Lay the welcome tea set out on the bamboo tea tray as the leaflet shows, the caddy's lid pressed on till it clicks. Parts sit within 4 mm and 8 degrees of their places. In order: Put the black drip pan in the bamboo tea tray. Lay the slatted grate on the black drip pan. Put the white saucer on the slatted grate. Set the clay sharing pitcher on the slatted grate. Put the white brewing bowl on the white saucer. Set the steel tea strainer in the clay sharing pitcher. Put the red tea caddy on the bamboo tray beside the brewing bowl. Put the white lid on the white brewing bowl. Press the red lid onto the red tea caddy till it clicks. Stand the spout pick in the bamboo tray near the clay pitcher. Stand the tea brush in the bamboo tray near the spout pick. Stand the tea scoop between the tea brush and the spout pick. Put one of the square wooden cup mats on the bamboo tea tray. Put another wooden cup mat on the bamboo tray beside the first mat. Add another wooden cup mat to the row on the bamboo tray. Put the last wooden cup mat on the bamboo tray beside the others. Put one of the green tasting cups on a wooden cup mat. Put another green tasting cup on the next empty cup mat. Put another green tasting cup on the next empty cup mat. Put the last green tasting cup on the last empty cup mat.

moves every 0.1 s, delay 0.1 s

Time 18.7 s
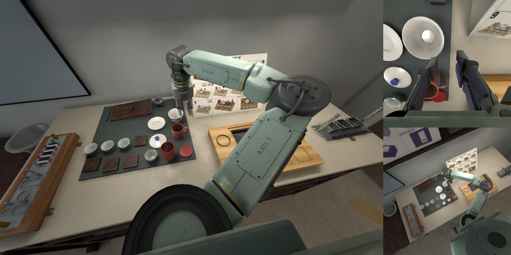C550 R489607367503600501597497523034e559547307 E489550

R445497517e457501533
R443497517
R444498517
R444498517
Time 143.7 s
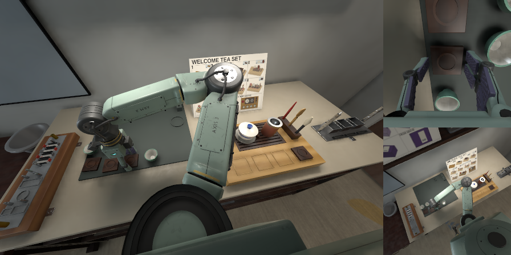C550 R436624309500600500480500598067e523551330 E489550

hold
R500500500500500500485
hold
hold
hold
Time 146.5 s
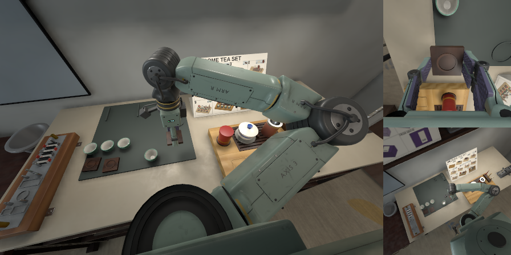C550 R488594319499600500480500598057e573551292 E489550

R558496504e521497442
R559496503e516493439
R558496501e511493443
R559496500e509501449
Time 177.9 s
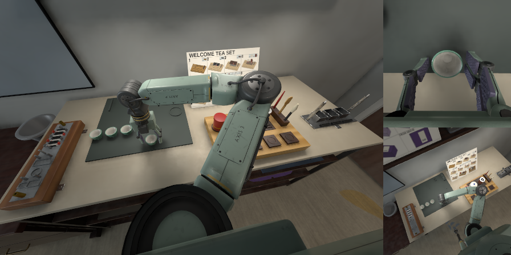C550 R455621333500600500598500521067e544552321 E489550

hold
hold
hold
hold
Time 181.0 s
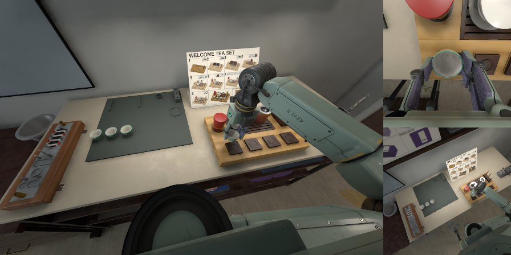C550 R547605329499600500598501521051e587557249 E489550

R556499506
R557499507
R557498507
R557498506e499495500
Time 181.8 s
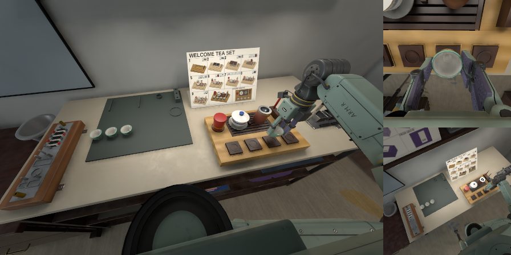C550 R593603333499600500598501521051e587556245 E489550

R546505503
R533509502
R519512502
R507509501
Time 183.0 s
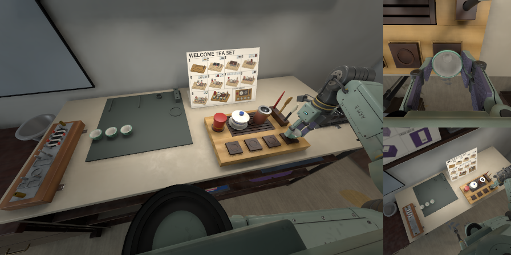C550 R613610335499600500598501521051e588560250 E489550

hold
hold
R500501499500500500510
hold
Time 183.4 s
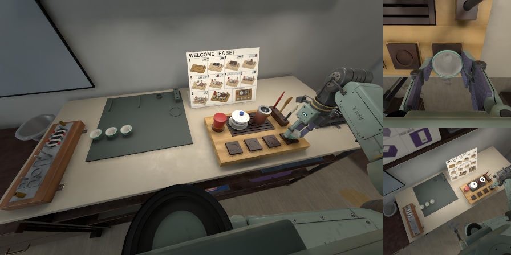C550 R614611335500600500598500521051e588561250 E489550

hold
hold
R500494501
R500483501
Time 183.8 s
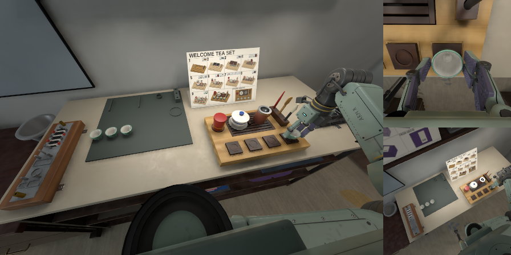C550 R613611335500600500598501521061e588561249 E489550

R495476499
R485477497500499500500
R471484495500497500505
R458491493500496500500
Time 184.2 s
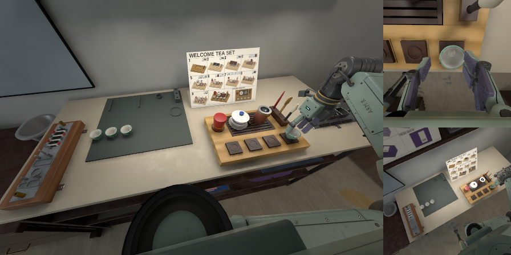C550 R610602335500600500598500522061e587557249 E489550

R447497491500495500500
R443501491500494501500
R443502492500494501500
R441503494499493501500
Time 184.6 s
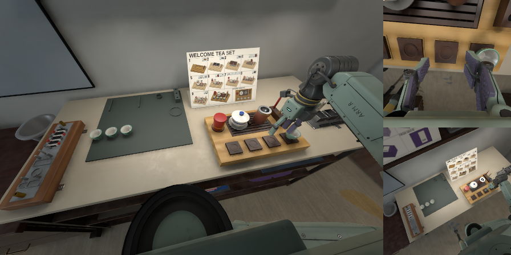C550 R589601331500600500596500529066e586554242 E489550

R442502495499493501500
R440502495500492501500
R441502496500492501500
R441502497500492501500
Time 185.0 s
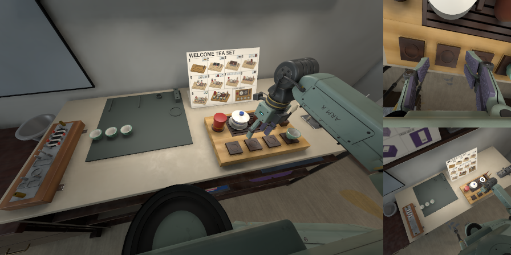C550 R565602328501600500592499539066e586553241 E489550

R441503499500492501500
R441503499500491501500
R442502500500491501500
R441502501499491501500
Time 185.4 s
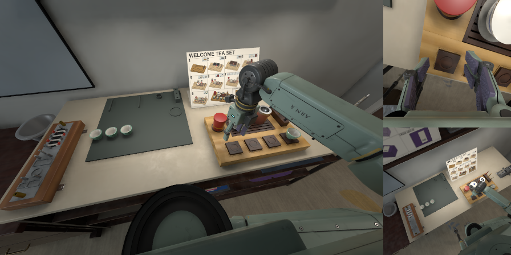C550 R541603328501600500587499549066e585551248 E489550

R441502502499491501500
R441502504500491501500
R442502504500491501500
R443502505500491501500
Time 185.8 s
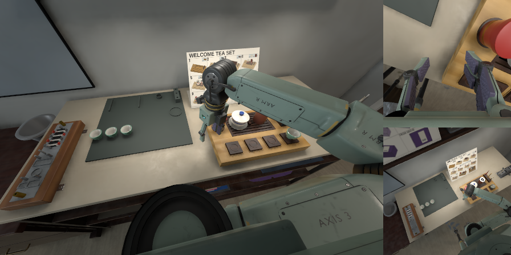C550 R517604328501600500580500560066e582546263 E489550

R442502506500491501500e482502555
R441502507500491501500e479510559
R442503508500492501500e473506557
R442503509501492501500e466498553
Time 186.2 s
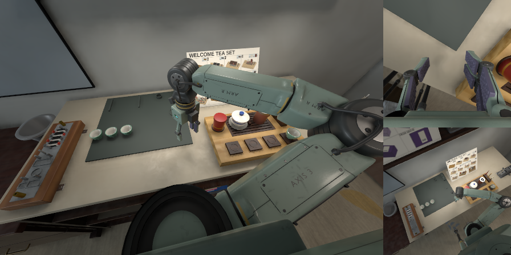C550 R493604330500600499572500570066e574546285 E489550

R443502510501492501500
R442502511501491501500e459504550
R444502512500492500500e457513549
R443502513500492501500e453512545
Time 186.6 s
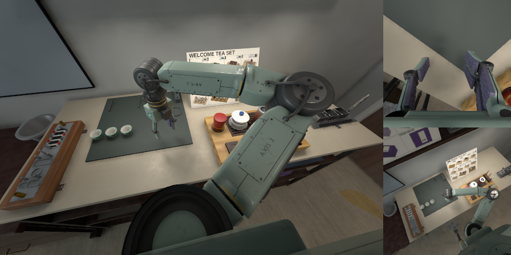C550 R470606334500600500563500578066e559545307 E489550

R444502513500493501500
R443502514501493501500
R443502516501493500500
R444502517501493500500
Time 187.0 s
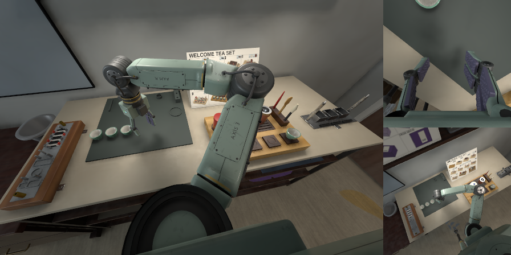C550 R446607340500600499555501584066e538548323 E489550

R448504516501495501500
R451506516501495501500
R461509514
R475513509501498501500
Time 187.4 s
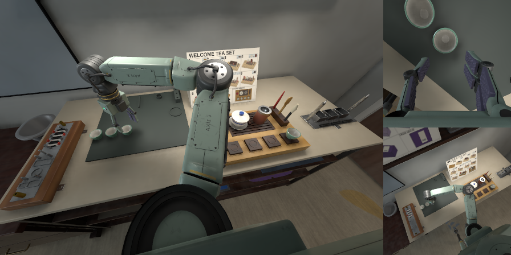C550 R425608346501600499548500588066e517549331 E489550

R488512505501499501500
hold
hold
hold
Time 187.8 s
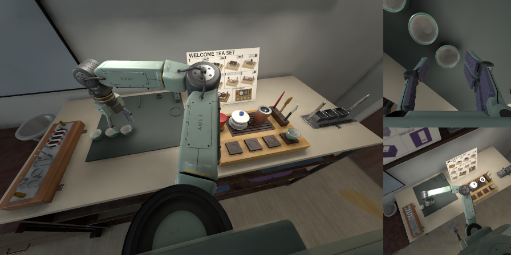C550 R420612347500600500547500588066e509551333 E489550

hold
R501507501
R501513501
R501518501
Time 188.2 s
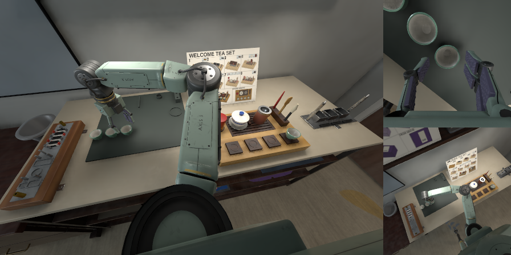C550 R421614348500600500547500588066e510552333 E489550

R500518500
R500515500
R500511500
R500506500
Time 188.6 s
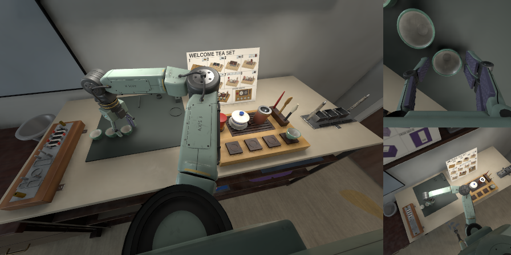C550 R421620348500600500547500588066e510555334 E489550

hold
hold
R500500500500500500480
hold
hold
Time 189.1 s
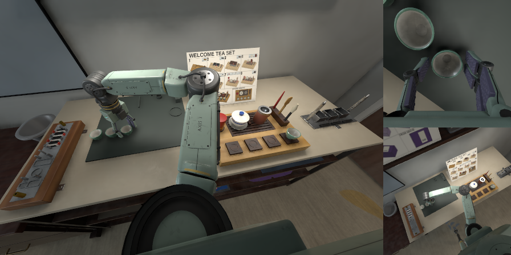C550 R421621348500600500547500588066e510556334 E489550

hold
hold
hold
hold
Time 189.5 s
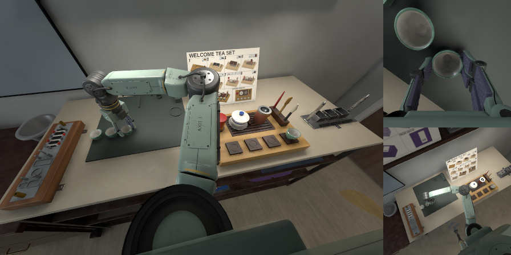C550 R421621348500600500547500588051e510556334 E489550

R500500500500500500493
R500500500500500500504
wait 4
R506493498
R513486495
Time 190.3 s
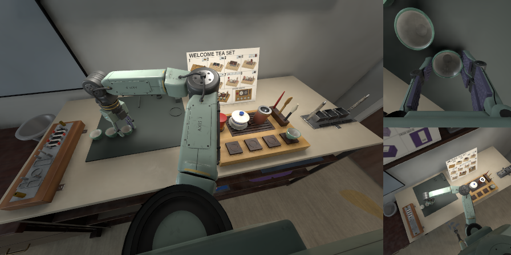C550 R421621347500600500547500588051e510556334 E489550

R527483490
R539487485
R548491481
R551493481
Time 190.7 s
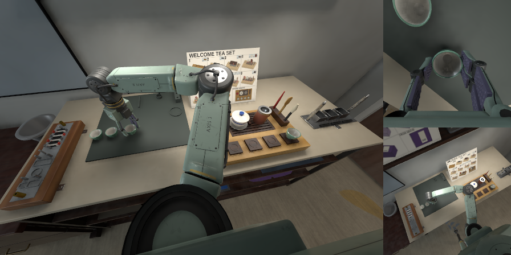C550 R431616344500600501547500588051e521552331 E489550

R553494481e551500478
R554494482
R555495483
R555495485
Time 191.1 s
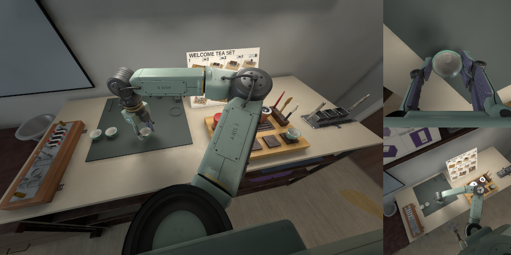C550 R452613336499600501547500588051e542551322 E489550

R555495486
R556494487
R556494488
R555495489
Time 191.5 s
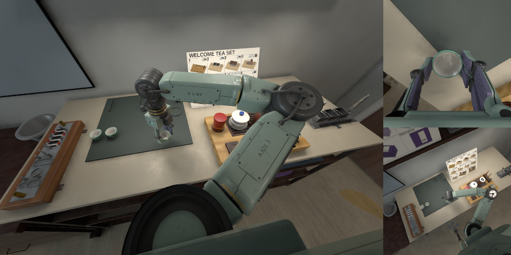C550 R475611331499600501547500588051e562552306 E489550

R556495490
R557494491
R556494493
R555495494
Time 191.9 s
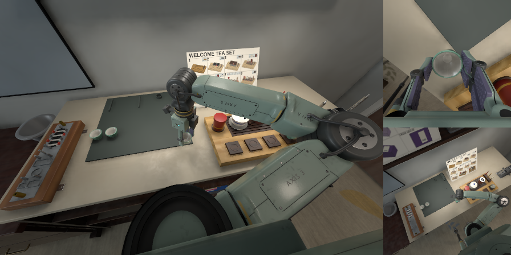C550 R498609327499600501547500588051e578556285 E489550

R556495495e516504448
R557494496e511496447
R557494498e508499452
R557494499e504495455
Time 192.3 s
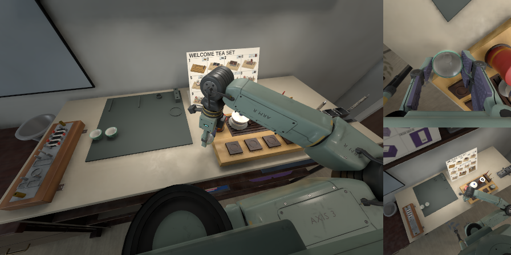C550 R521606325499600500547500588051e586559263 E489550

R557494500e501490458
R557494501e499493467
R556494502e499499476
R557495503e496489478
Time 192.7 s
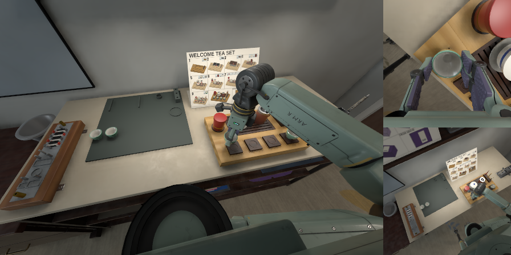C550 R544604325499600500547500588051e587557246 E489550

R556495505e496488484
R558494506e498495490
R556495507e501504497
R555498508e501504502
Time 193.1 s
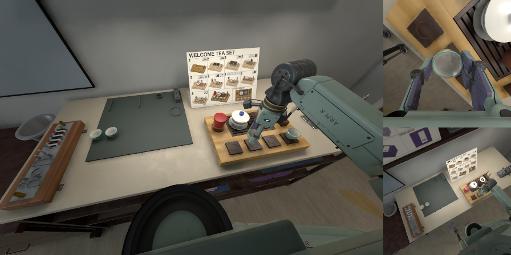C550 R567602326499600500547501588051e586555239 E489550

R551504508
R544510507
R528515506500500499500
R513517504
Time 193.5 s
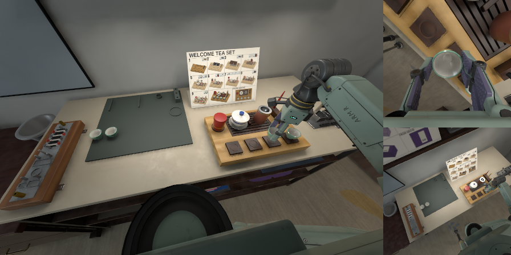C550 R588603329499600500547501588051e587557240 E489550

R503512502
hold
hold
hold
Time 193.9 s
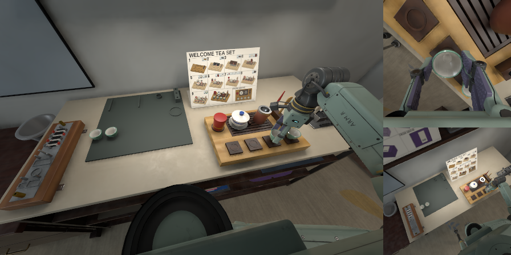C550 R592607330500600500547500588051e587559241 E489550

R500504501
R500508501
R500509501
R499507500
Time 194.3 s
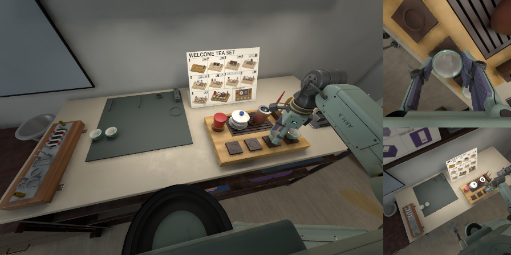C550 R592609330500600500547500588051e587560241 E489550

R499504500
hold
hold
R500501500
R500501500500500500510
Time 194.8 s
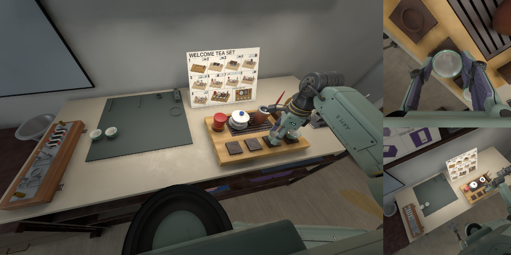C550 R592610331500600500547500588051e588561241 E489550

hold
hold
hold
R500498500
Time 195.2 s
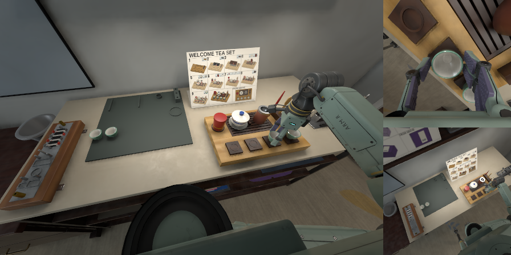C550 R592611330500600500547500588061e588561241 E489550

R500489500
R499480500
R491476498
R481479496500500500505
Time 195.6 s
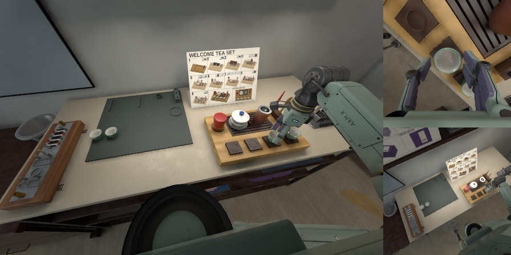C550 R591605330500600500547500588061e587559241 E489550

R466487494
R454494493
R445500492
R443501492
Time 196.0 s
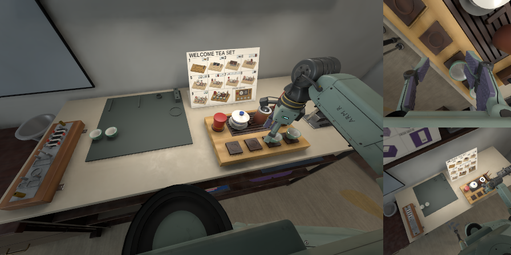C550 R576601328501600500547500588066e586555239 E489550

R443502493
R442502494
R442503495
R442503496
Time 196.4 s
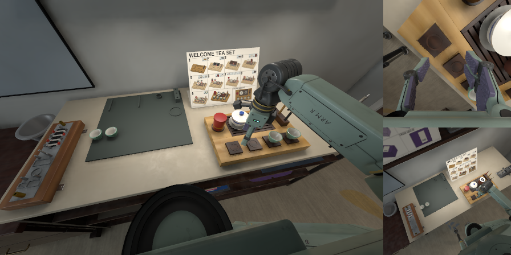C550 R553601325501600500547500588066e586552241 E489550

R444502498
R442502498
R443502499
R442502500
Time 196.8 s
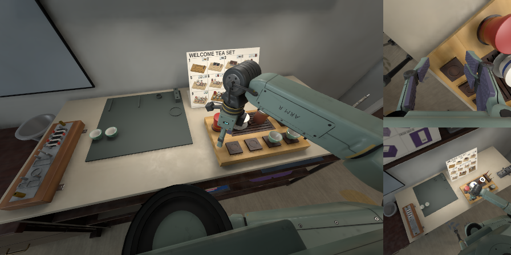C550 R530602323501600500547500588066e584548250 E489550

R443502501e493498547
R442502502e490501553
R442502503e484498555
R444502504e480501557
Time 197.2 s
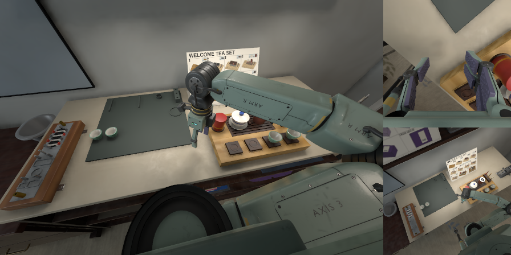C550 R506603323501600500547500588066e581545269 E489550

R442502505e475501559
R443503506e470505559
R443502507e465506558
R443502508e460502553
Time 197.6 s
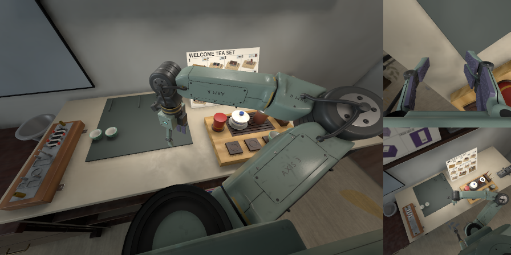C550 R483604325501600500547500588066e570544293 E489550

R444502509e456497547
R445502510e454508546
R444502511e452509542
R445503511e450504535
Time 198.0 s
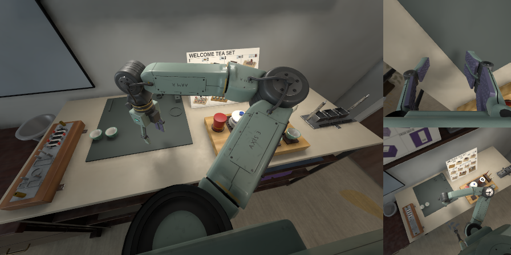C550 R460605329500600499547500588066e551546314 E489550

R444502512
R444502514
R445502515
R445502516
